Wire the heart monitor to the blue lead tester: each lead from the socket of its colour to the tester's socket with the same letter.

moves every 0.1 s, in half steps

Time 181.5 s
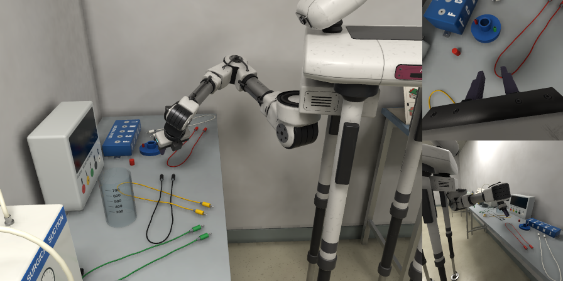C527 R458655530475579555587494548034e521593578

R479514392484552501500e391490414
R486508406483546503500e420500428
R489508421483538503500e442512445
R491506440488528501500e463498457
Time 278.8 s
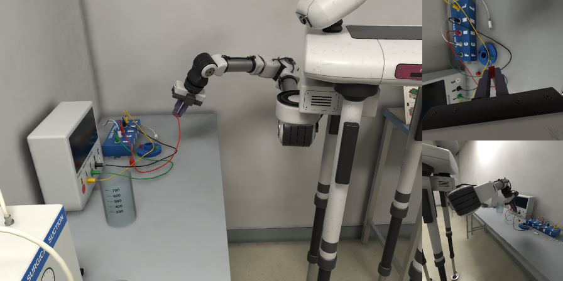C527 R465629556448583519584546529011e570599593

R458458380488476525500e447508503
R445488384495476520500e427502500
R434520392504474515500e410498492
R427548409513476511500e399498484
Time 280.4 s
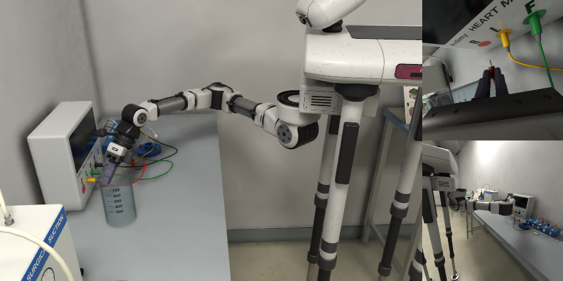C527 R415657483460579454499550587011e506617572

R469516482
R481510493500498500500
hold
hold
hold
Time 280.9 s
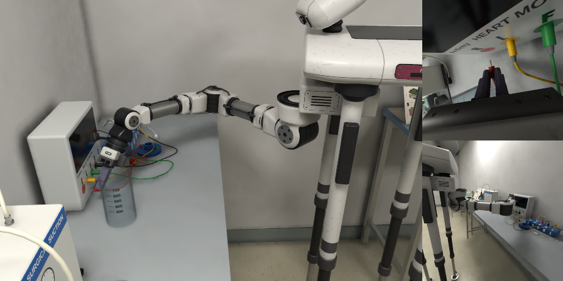C527 R411659481461580453497550587011e502619568

hold
R497498501
R492496503
R490496502
R490498502
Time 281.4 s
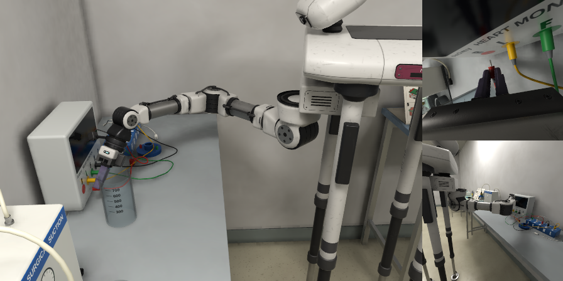C527 R410658481462580453497550587011e501619568

R488500501
R489500499
R489500499
R489498499
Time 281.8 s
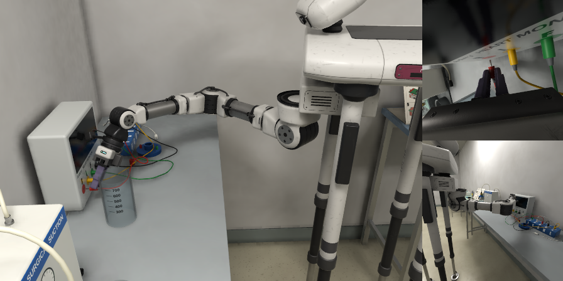C527 R408658481461580453497550587011e500619566

R487500498
R487500500
R488500501
R488500501
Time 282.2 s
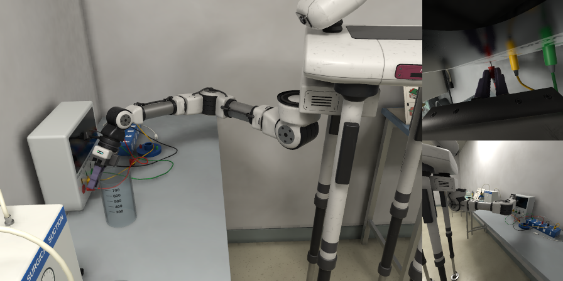C527 R405658481462580453497549587011e498620565

R487500500
R482500500
R484500501
R480500499
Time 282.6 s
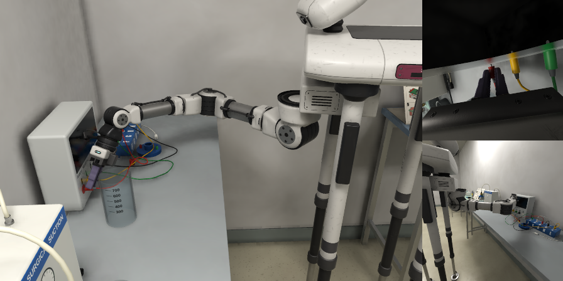C527 R404658481463580453497549587011e497620563

R478500500
R498502499500500500500
R502502501498502504500
hold
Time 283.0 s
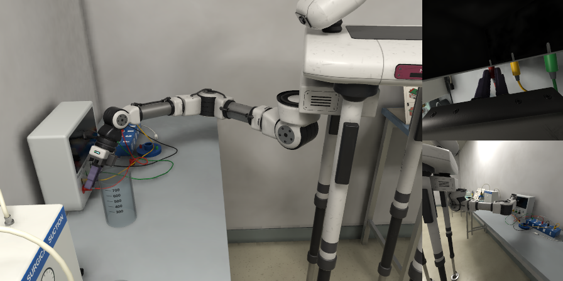C527 R403658481462580453497550587011e497621563

R502500501500500500500
hold
hold
R503500499499502502500
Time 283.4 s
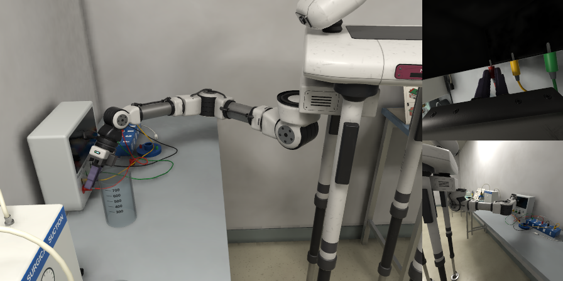C527 R403658481462580453497550587011e497621564

hold
R502500501500500500500
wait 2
R502500501501500498513
hold
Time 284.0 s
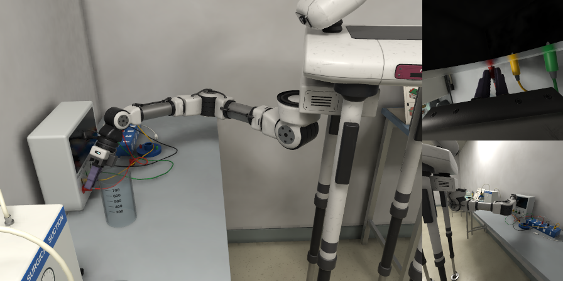C527 R403658481461579453498550587011e497621564

hold
hold
hold
hold
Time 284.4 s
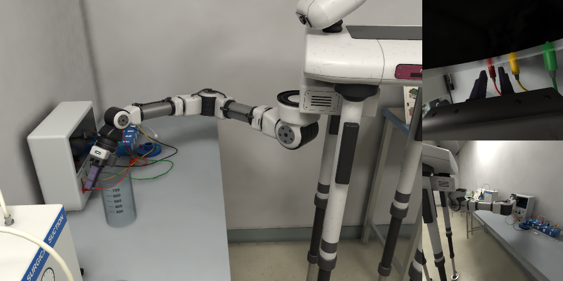C527 R404658481462580453498550587024e497621564

R506490505
R516472517
R525458539505494503503
R532454562513484506500e536470535
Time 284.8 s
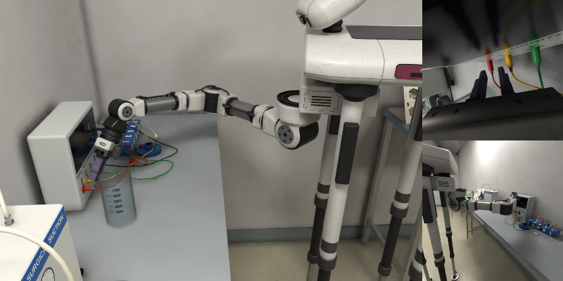C527 R407652487462580454494547588024e500619567

R536458586522472511500e546472542
R541468607529458514500e553482546
R543474617531452513503e553482541
R547476618531450510500e552488539
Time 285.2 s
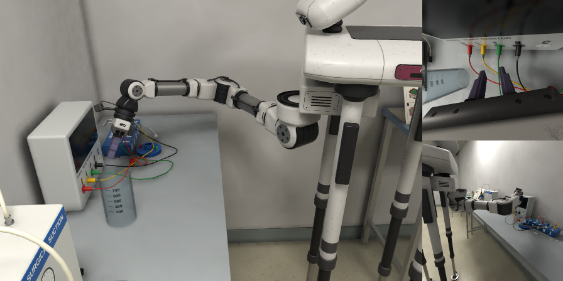C527 R416645511466586461463526589027e511613577

R550474618529450510500e552488534
R550476618525452508500e553488533
R544488619522454504500e547500527
R536500622518458504500e538508523
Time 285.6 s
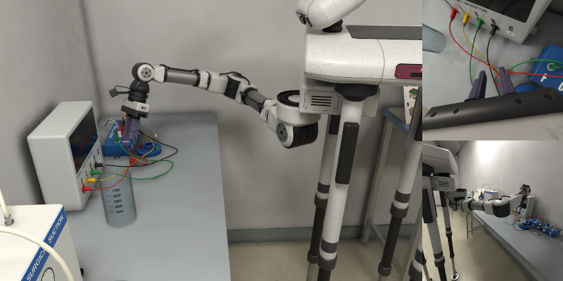C527 R426641536474591466433508574027e523612584

R529520623512460503500e537516520
R519534621506464501500e521522512
R516542619504464500500e514526507
R516544617505460503500e509524504
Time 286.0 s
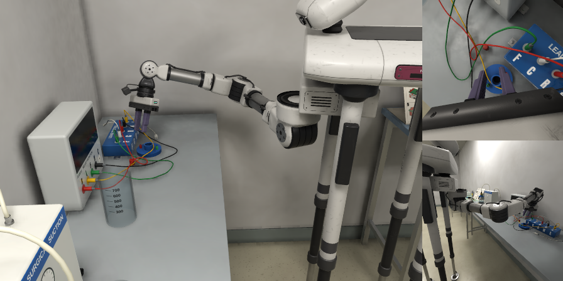C527 R431648563483592465415504552027e528617587

R520542614504456506500e505518503
R522538611503454508500
R523534604504452511500
R522526593503454512500
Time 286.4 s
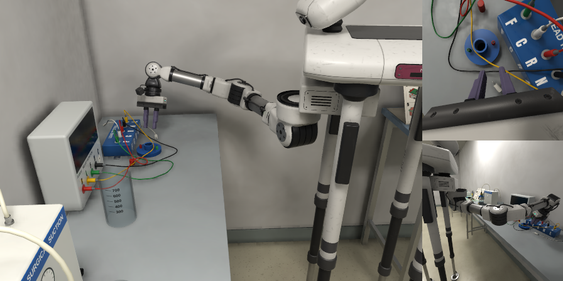C527 R436656586489592461402497520027e528621587

R520520577501460512500
R516516563500466509500
R512512548499474506500
R508508533500482504500
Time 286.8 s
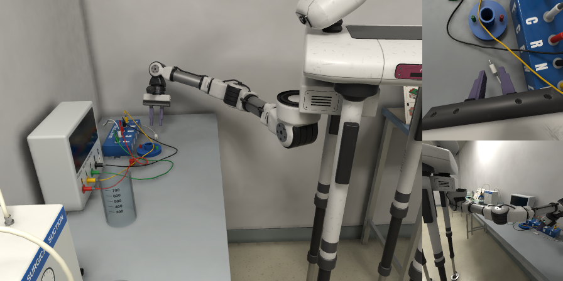C527 R439659598493591459400492499027e524621585

R506504521501490503500
hold
hold
R500500500
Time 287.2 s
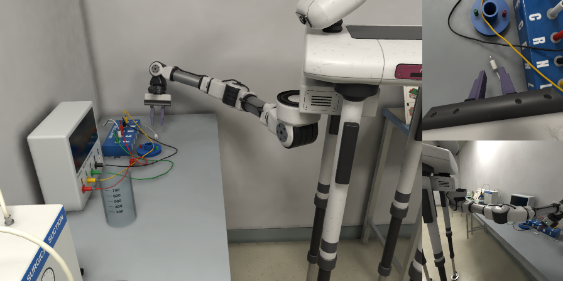C527 R440660601494591459401491494027e522621584

Re501490498
hold
hold
hold
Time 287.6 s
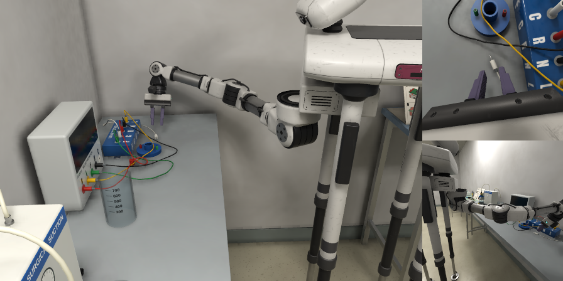C527 R440659601494591459401491494027e523620584

R497514496500498500500
R495530491
R495538488
R495536488
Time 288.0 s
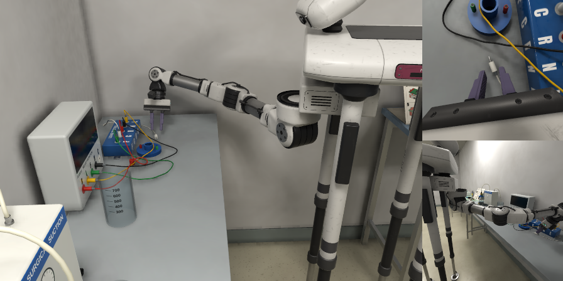C527 R439666599494591459401491494027e523623584

R497528488
R498524490e510508503
R499518493
R498510495
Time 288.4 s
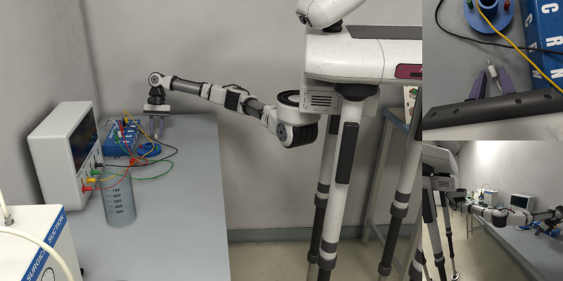C527 R438670597494591459401491493027e524626585

R499506497
hold
hold
R500500500500500500473
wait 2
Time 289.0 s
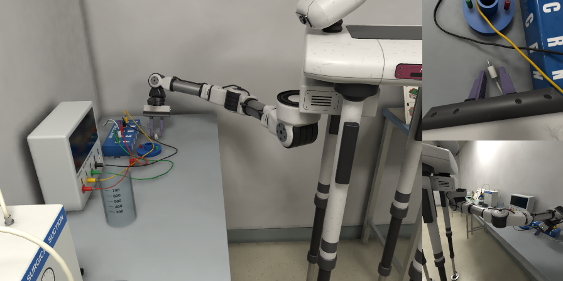C527 R438671597494591459401491494026e524626585

hold
hold
hold
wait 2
R500474500
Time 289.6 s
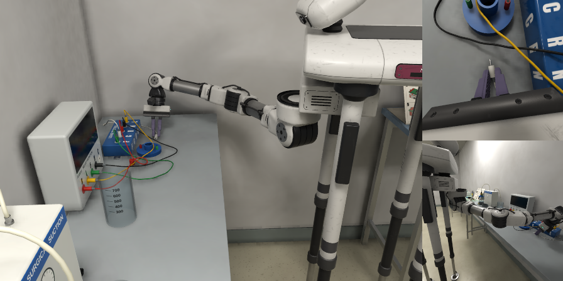C527 R438671597494591459401491493011e524626585

R500446500500502500500
R496420500500508500500
R491402500499518502500
R484384501498532504500e506444501
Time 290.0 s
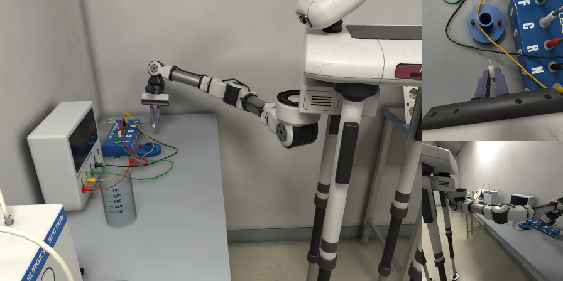C527 R437655597491591459400490500011e523619585

R477374502497544505500e506436501
R472368502497550505500e504432495
R471370499497550505500e504436491
R473372487497550505500e507438490
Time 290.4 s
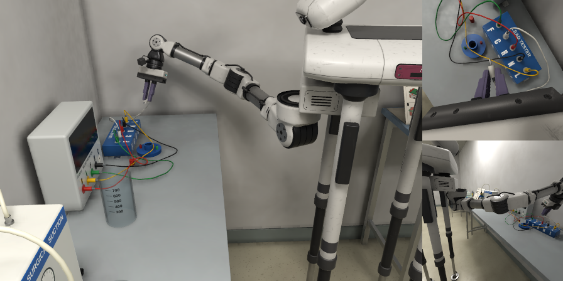C527 R431627597474589464407487535011e525605584

R474376472496550503500e507438486
R476386448496546500500e503442484
R477400424494542499500e505450485
R481426402492536498500e507462490
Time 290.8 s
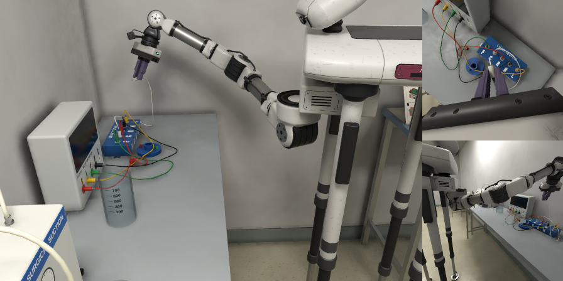C527 R426602587461588473425487565011e526592581

R484454386489532495500e506474492
R484494381488532492500e505490498
R484532383486534491500e503504504
R485570397487536489500e505518509
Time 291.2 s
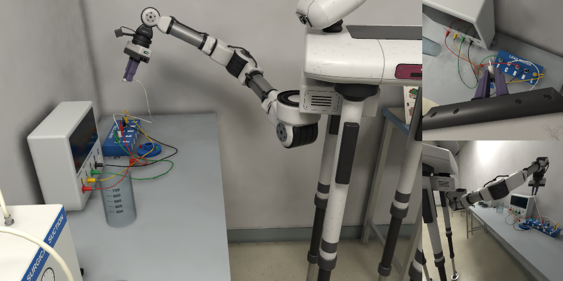C527 R423599561459588476443496582011e527589580

R487594413487536489500e501528512
R486610429487536489500e498534513
R487618440487534489500e495538511
R489620446486532491500e491542509
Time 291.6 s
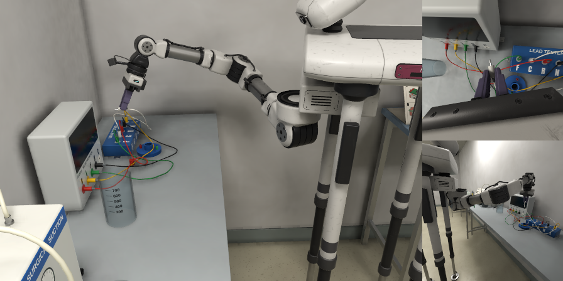C527 R420622545460589479467508594011e526596582

R490620448488530492500e488540505
R489616450488530492500e484538501
R487608454489528495500e481534498
R481590462491522496500
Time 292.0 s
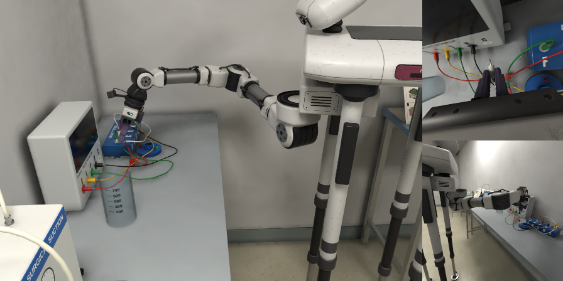C527 R417647534460589480489517598011e523604583

R474570472493516496500
R469546482
R469528490
R481512498
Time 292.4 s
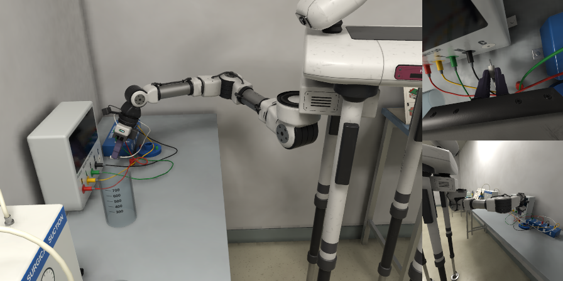C527 R411658529460589480496521598011e516610580

R493502501500502500500
hold
hold
hold
R496500500
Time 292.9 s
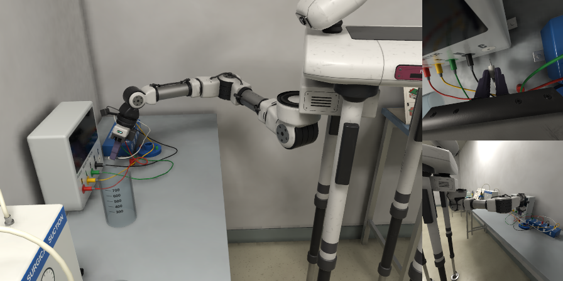C527 R410659529460589480497521598011e516610579

R492500503
R490500502
R488500501
R488500501
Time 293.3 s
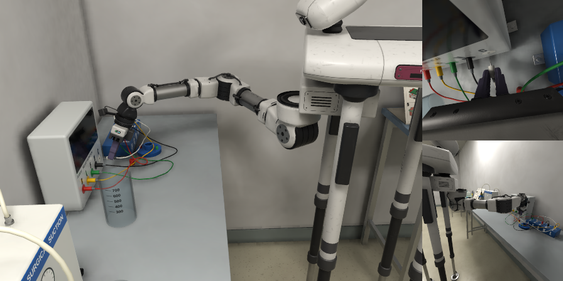C527 R408659529460589480497521598011e514610578

R488500501
R489500499e492494494
R487500498
R487498498
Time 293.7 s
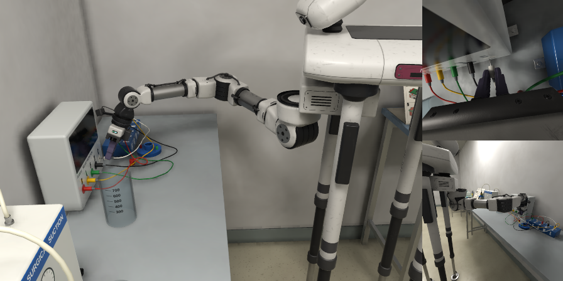C527 R406658529460589480497521598011e512610577

R488500501
R489500499
R487500498
R485500499
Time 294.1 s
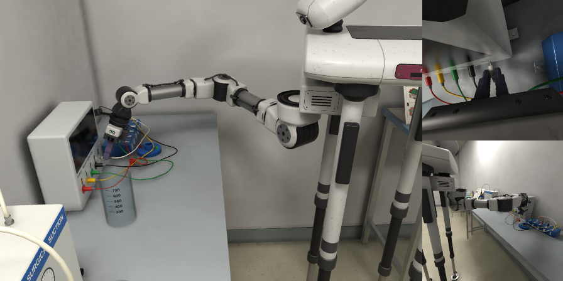C527 R404659529461590480497520598011e510610575

R483500498
R483500498
R480500499
R477500498
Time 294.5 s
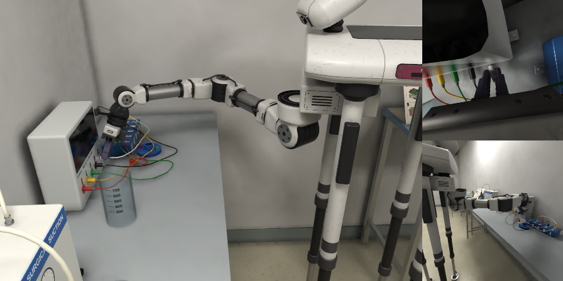C527 R403658529462590480497520598011e509610574

R498502499499500502500
R504500500500500504500
hold
hold
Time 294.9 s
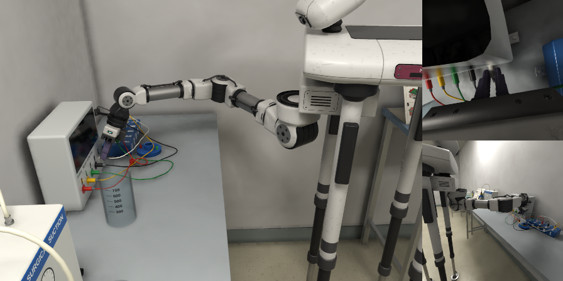C527 R402659529460589480497520598011e509611575

R504500497499500497500
hold
R500500500500500500500
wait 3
R502500501500500500513
hold
hold
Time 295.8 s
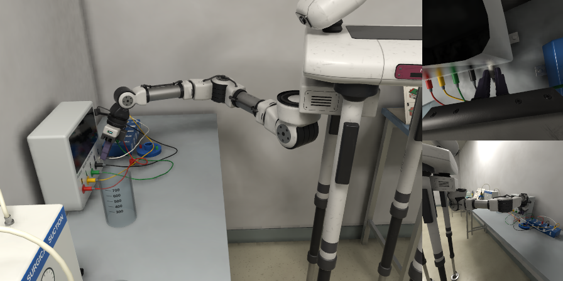C527 R402659529460589480497520598011e509611575

hold
hold
hold
R502496501
R510480503
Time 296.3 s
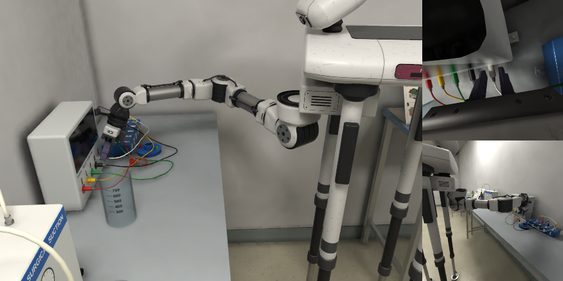C527 R402658529460589480497520598024e510611575

R521460508
R529442514
R534428517500498500516e531464515
R538418518e533458514
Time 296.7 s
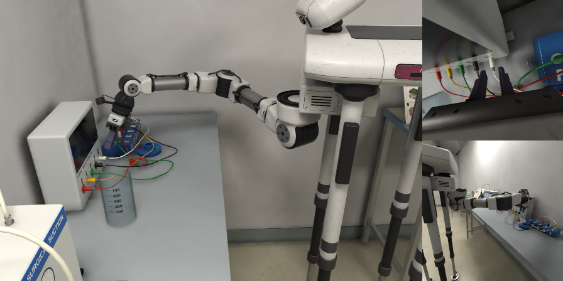C527 R408647532460589480497520598024e515605578

R539416517500500500540e534458512
R534426517500500500540e527466509
R529440514500500500540e523474507
R522456511498500499533e516478503
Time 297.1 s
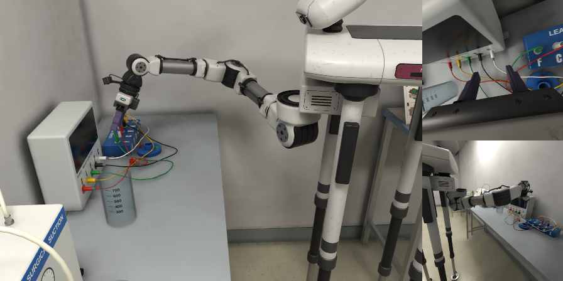C527 R415630536459589480497520598062e521598580

R514468507
R507482504
hold
hold
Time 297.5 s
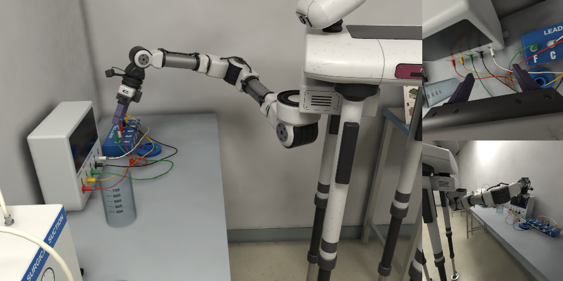C527 R417626537460589479497521598080e523596580

hold
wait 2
R495510478491500500460
R491520451480500499460
R487530427473500500460e479540498
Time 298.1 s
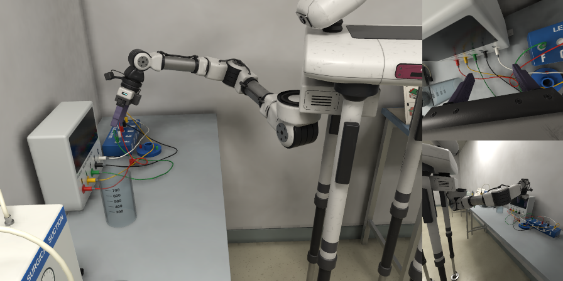C527 R416628532460588473497528596073e521599580

R484536410470500499460e474542494
R483544398471500499464e466542488
R480550390478500500500
R480552395485500499500
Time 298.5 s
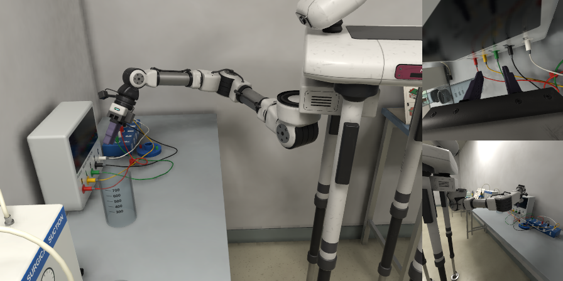C527 R413637510460581457497546589035e514608578

R481552402491500500500e459528474
R482544418495502502500e466516474
R484536432496502503500e471514477
R490528448496500503500e475510479
